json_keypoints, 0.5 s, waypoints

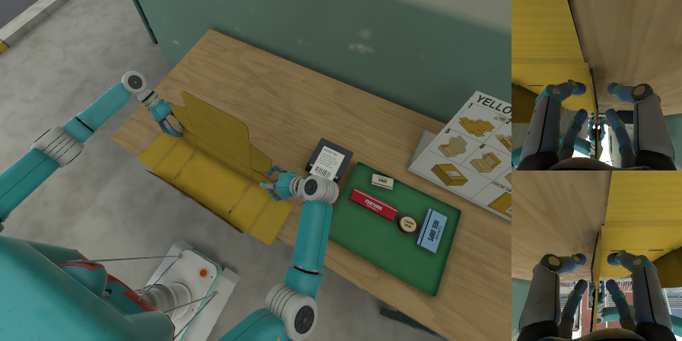R 585 -219 870, 5 67 -74, -66 58 48, 42, tips 0 -28 123, 28 0 123, 0 28 123, -28 0 123. L 613 168 858, -6 -65 -76, 73 48 -48, 42, tips 0 28 123, 28 0 123, 0 -28 123, -27 0 124. Base. Camera 337 -332 1632, 32 22 -92, 49 -87 -4
{"right": {"points": [579.1, -299.2, 959.4, 605.1, -236.9, 855.6, 564.5, -201.1, 885.2], "thumb": [0.0, -27.6, 122.9], "index": [27.6, 0.0, 123.3], "middle": [0.0, 27.5, 122.8], "ring": [-27.8, 0.0, 123.2]}, "left": {"points": [620.8, 246.1, 948.6, 636.1, 183.3, 842.8, 590.4, 153.1, 872.5], "thumb": [0.0, 28.2, 123.3], "index": [27.8, 0.0, 123.1], "middle": [0.0, -27.5, 122.9], "ring": [-27.3, 0.0, 123.6]}, "base": [0.0, 0.0, 0.000]}

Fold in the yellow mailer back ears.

{"right": {"points": [579.2, -288.2, 947.4, 603.8, -224.6, 844.6, 566.3, -191.4, 872.0], "thumb": [0.0, -23.6, 122.9], "index": [22.6, 0.0, 123.3], "middle": [0.0, 23.5, 122.8], "ring": [-22.8, 0.0, 123.2]}, "left": {"points": [619.2, 234.4, 935.8, 632.7, 170.4, 831.2, 590.8, 142.7, 858.5], "thumb": [0.0, 23.2, 123.3], "index": [22.7, 0.0, 123.1], "middle": [0.0, -23.5, 122.9], "ring": [-21.3, 0.0, 123.6]}}
